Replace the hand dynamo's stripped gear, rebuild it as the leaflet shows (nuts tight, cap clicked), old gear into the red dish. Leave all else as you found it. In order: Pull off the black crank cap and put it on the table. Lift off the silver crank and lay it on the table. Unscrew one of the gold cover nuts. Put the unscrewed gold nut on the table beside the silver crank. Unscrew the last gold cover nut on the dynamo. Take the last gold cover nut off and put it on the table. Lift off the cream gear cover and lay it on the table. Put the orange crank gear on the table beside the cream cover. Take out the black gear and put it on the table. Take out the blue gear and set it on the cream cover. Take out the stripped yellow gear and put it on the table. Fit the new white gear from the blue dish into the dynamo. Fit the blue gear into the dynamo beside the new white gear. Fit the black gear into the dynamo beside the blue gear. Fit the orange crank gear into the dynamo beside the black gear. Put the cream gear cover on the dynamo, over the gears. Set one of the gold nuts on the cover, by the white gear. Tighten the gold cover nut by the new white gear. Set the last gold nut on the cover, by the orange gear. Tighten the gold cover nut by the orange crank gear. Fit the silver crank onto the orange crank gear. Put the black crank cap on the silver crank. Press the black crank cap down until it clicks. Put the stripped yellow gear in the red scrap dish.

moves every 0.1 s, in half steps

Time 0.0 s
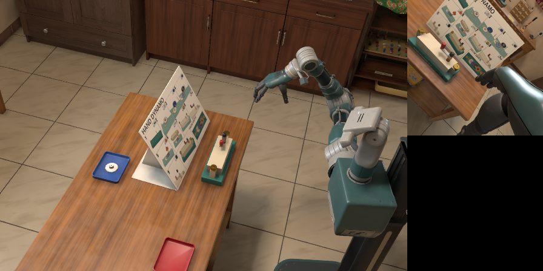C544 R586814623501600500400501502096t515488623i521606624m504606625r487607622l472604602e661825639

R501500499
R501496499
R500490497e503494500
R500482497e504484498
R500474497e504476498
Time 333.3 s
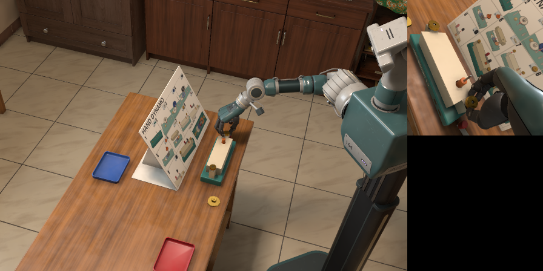C544 R545849611500600499404500471018t513530624i524564625m506563625r490541561l479540555e647786620

R501498496500538500500t503509498i499495499r500500497l500500498
R501498496500538500500m500496499l500500498
R501498496500540500500r500501497l500501498
R501500496500540500500t504511497i499494498m500495498l500501498
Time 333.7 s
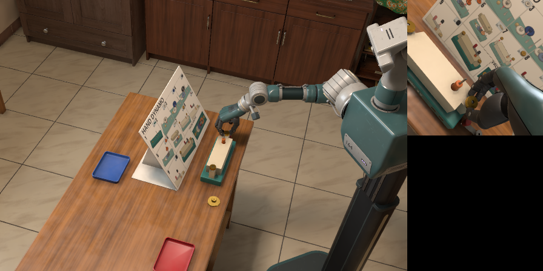C544 R545849611500600499400500500018t514531624i524564625m506563625r490541558l479540553e651793613

R501500496500540500500t504513496i499493498m500494497r500501498
R501500496500538500500r499501498l500501499
R501498496500538500500l500501499e497536462
R501498496500538500500r500501499
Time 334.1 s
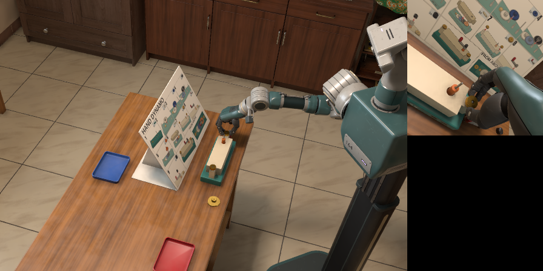C544 R546849611500600499404500527017t514531624i524564625m506563625r490542556l478541551e652802604

R501500496500540500500
R500498494501540499500
R500498494501538499500
R498500496500538500500
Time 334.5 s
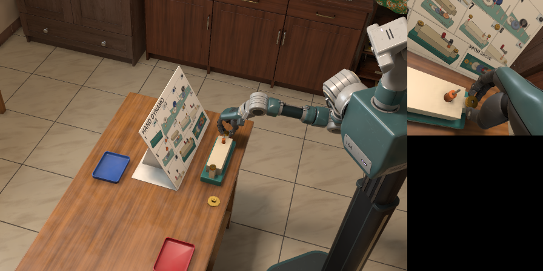C544 R546849610500600500415500553017t514531624i524564625m506563625r490543556l478542551e649810594

R498498496500538500500
R498498496500538500500
R498500496500538500500
R498500496500538500500e471520473
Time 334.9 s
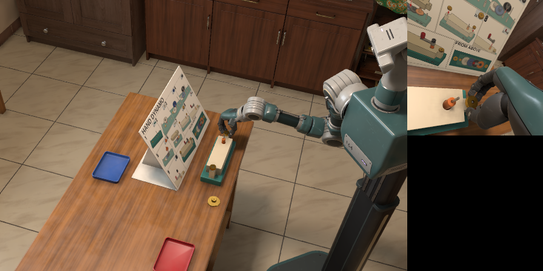C544 R546850610499600500434500575017t514531624i524564625m506563625r490543556l478542551e644816584

R498498496500538500500e472508498
R500498497500530500500t505513496
R500498497500520500500e482502499
R498498496499514499500
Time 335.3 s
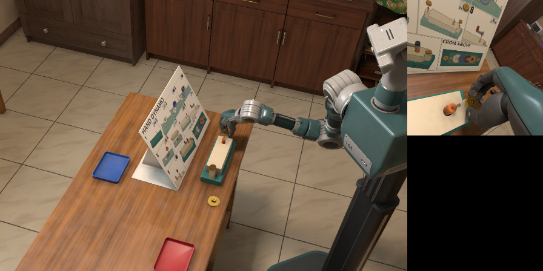C544 R546849610499600500450500587017t514531624i524564625m506562625r490543556l478542551e640818582

R498500496500512497500
R498500496501512499500
R500498497500512500500
R500498497500520500500e480506492
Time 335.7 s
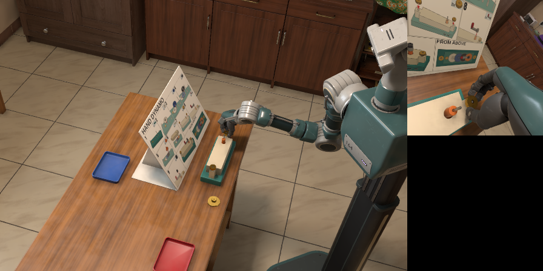C544 R546850610500600500459500591017t514531624i524564625m506562624r490543556l478542551e638819580

R498500496500530500500e470506494
R497500497500524500500t505513497i498492498m500495499
hold
hold
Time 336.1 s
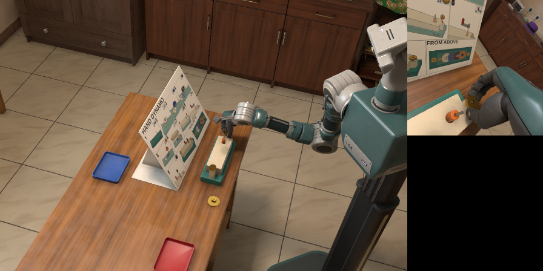C544 R546850610499600500472500596017t514531624i524564625m506562625r490543556l478542551e634820579

hold
Rt505511497i499494498m500496498
R500500497499490499500t502504499i500498499m500498499
R500500497499450499500t500499500i500501500m500501500
R499500499501410499500i500501500m500501500
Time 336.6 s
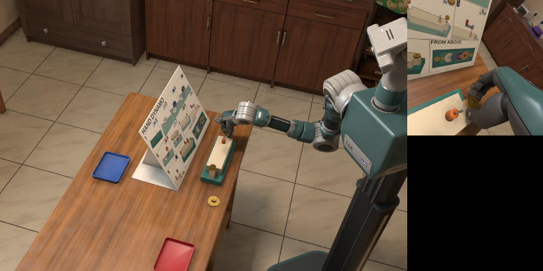C544 R546850610500600500466500594018t514530624i524564625m506563625r490543556l478542551e637819582

R501500499501388499500t500498500i500502500m500501500e582424614
R503500500500384500500t500498500i500503500m500502500
R503498500500384500500t500498500m500502500
R501498499500388500500m500502500
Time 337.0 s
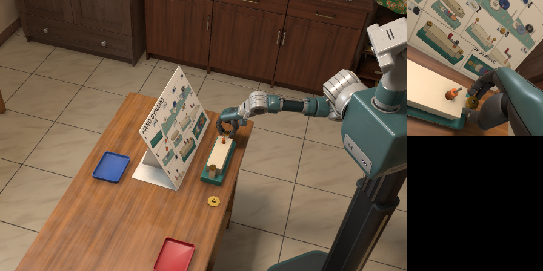C544 R545850610501600500410500543024t514528624i524567625m506565625r490543556l478542551e651800607

R500498497499400501500r500499502l500500503
R499498499499412501500l500499503
R499498501500426500500t501499500r500498506l501497504e448398571
R499498501500456500500r500499504l501498504
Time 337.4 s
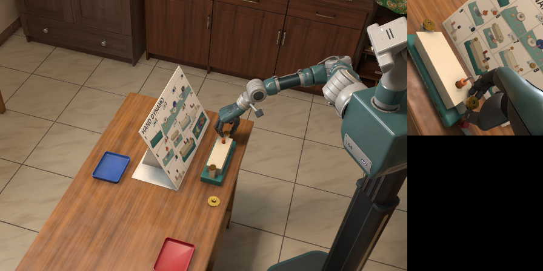C544 R546849610500600500403500475026t514527624i524568625m506567625r490542558l478541554e644774628

Rt501500500l500500503
Rr500500502l500500503
Rr500500502
hold
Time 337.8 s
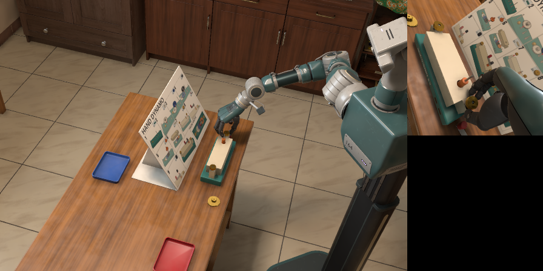C544 R545849611500600500407500463026t515526624i524568625m506567625r490541563l478539558e643772629

Rt500501500i500499500m500499500r500500503l500500501
Rt500505500i500495500m500495500
R500498497500502500500t500505500e501510496
Rt500505500i500495500m500495500e505518491
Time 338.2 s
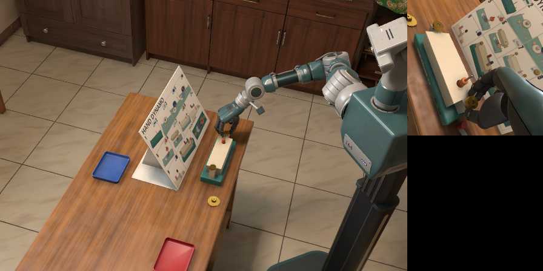C544 R545849611500600500407500464020t515529625i524564626m506564626r490540566l478539559e643773628

R500500497500504500500t500503499i499499499m500499499e505522488
R500500497500512500500t501509497i499497498m500497498r500500498l501500499e515538478
R503500497500526500500t502514495i499494498m500494497r500500497l501501497e525554464
R503498497500536500500t502514496
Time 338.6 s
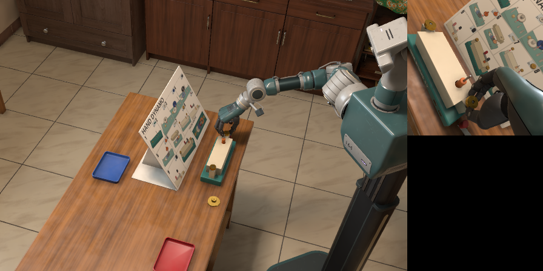C544 R546849611500600500403500476018t514531624i524564625m506563625r490540564l479540557e647781623

R501498496500540500500i499493498r500500497l501500497
R500498497500540500500r500500497l500500498
R500498497500538500500m499493497l500500498
R500498497501538501500r499500497l500500498
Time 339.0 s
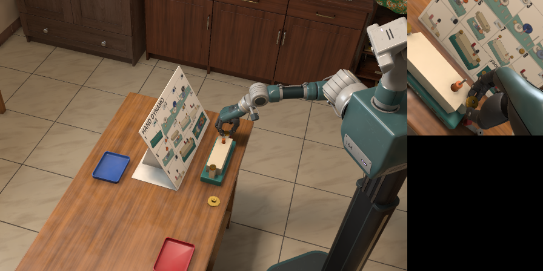C544 R546849610500600499400500504017t514531624i524563625m506563625r491540561l479540554e651790616

R500498497501540501500
R500498497500540500500t504513497r500501497l500501498
R501500499500538500500
R501500499500538500500
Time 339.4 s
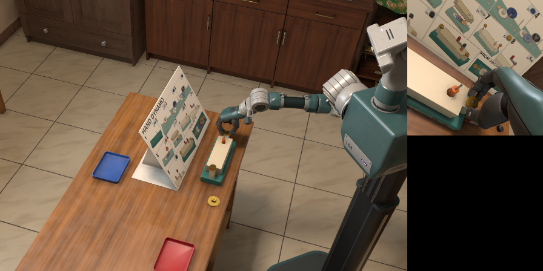C544 R546849610499600500405500532017t513531624i524563625m506563625r490541558l479541552e652800605

R501498499500540500500t505513496r500501498l500501499
R501500499500490500500
hold
Rr499501499l500500499
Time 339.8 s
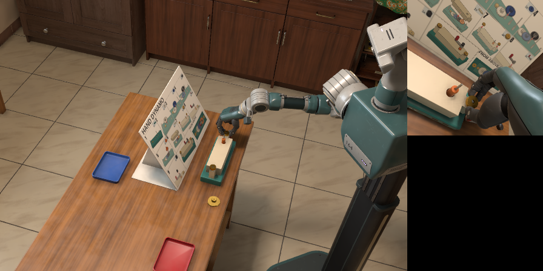C544 R546849610499600499405500531017t516531624i524564625m505563625r490542556l478542551e652801605

hold
hold
R500500497500502500500t501508498i499496499m500496499
Rt500502500i500499500m500499500
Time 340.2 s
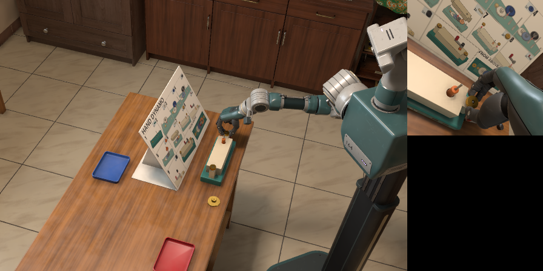C544 R546849610499600499405500531017t516531624i524564625m505563625r490543556l478542551e652801604

Rt500499500i500501500m500501500
R500498497500498500500t501499500i500502500m500501500
Rt501498500i500502500m500502500
R500494497500500500500t501498500i500503500m500502500
R500476497t500497500m500503500
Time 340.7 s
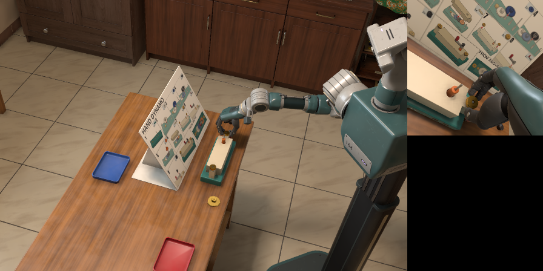C544 R546849610500600499405500531023t516529624i524566625m505566625r490543556l478542551e652801604

R502460504t500497500r500499501l500500501
R508474532501508499500t499497500m500502500r501497503l501498503
R514504562501518499500i500501500m501502500r500498506l500499504
R517534576500522500500l501498506
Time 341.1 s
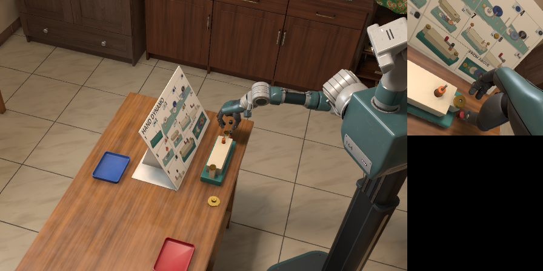C544 R547845617500600500407500537028t516525624i524568625m506568625r490540559l478540553e652800606

R517550573500520500500r500500503
R514548559503516500500r500500502l501499504
R509536544503512500500r500500502
R507520522r500500502
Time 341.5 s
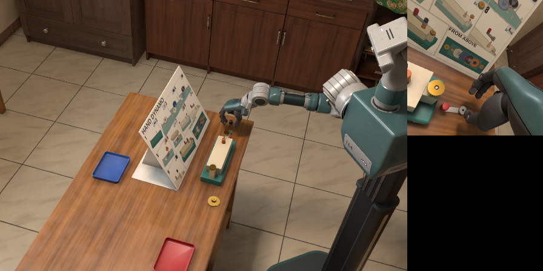C544 R550854630500600500412500548029t515525624i524569625m506569625r490540563l479539558e652801604

Rr500500502l500500501
R501500499500502500500r500500502
Rr500500502
hold
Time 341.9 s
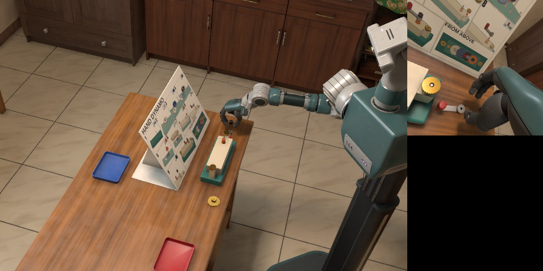C544 R550855631500600500413500549029t515525624i524569625m506569625r490540566l478539559e653802604

hold
hold
R503516497500492500500m500499500
R503536497501484501500
R506548497503482500500
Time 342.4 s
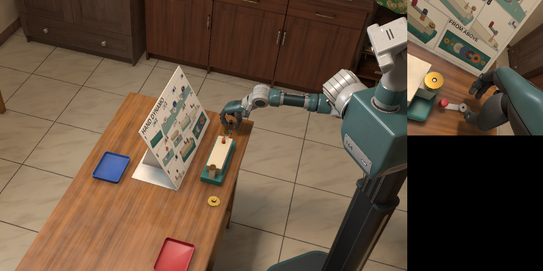C544 R551859631500600500410500544029t515525624i524569625m506569625r490540566l478539559e653801604

R506546497501484499500
R503536497
R500526497
R500514497
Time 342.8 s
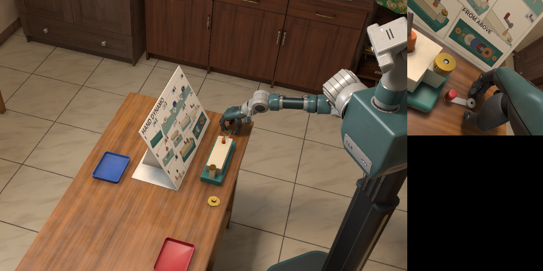C544 R551867631500600501407500538029t515525624i524569625m506568625r490540566l478539559e652801605

hold
hold
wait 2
Rt500503500i499498500m500498500
Rt500505500i499496500m500495500
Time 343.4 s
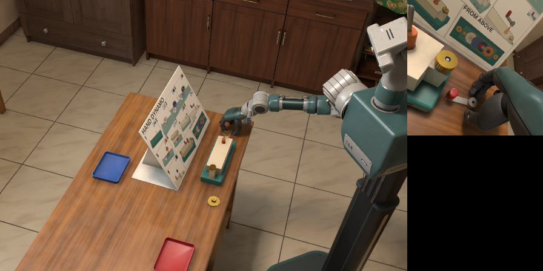C544 R551868631500600501407500538026t515526624i524568625m506567625r490540566l478539559e652801605

hold
Rt500504500i500496500m500495500
Rt500504500i500496500m500495500
Rt499504500i500496500m500495500
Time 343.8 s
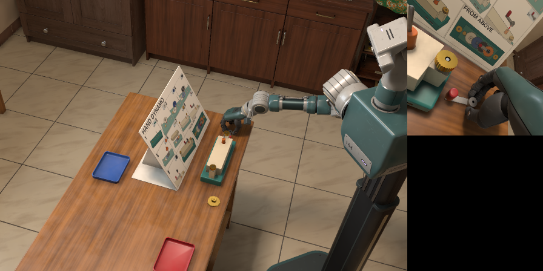C544 R551868631500600500407500538017t516531624i523563625m506562625r490540566l478539559e652801605

Rt499504500i500496500m500495500
Rt500504500i500496500m500495500
R500500497t500501500i501500500m500499500
Rt501505498i500499499m500499498
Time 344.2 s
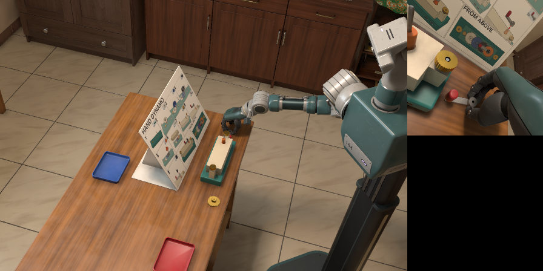C544 R551868631500600501407500538012t515533625i524561625m506558626r490540566l478539559e652801605

Rt501510497i499497499m500497498r500500497l501501498
Rt501510497i499496499m500496498
Rm500495498r500500497l501500497
R500498497i499494498r500500497l500500498
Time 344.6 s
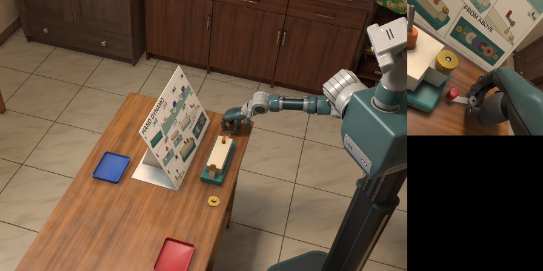C544 R551868631500600500407500538010t515535624i524561625m507558625r490540563l479539557e652801605

R500494497r500500497l500500498
R500472497r500500497l500500498
R500444497
R498416493r500501497l500501498
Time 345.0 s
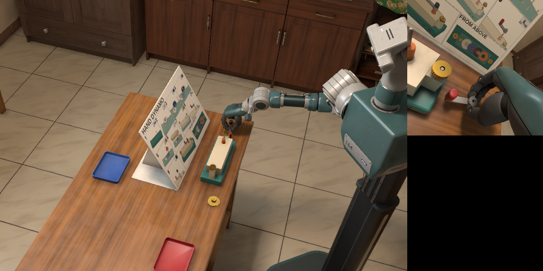C544 R551860630500600501407500538010t515535624i524560625m507558625r490540560l479540554e653799606

R497398489
R492390479499502501500r500501498l500501498
R490394466499504501500e494478524
R482408443500506500500r500501498l500501498
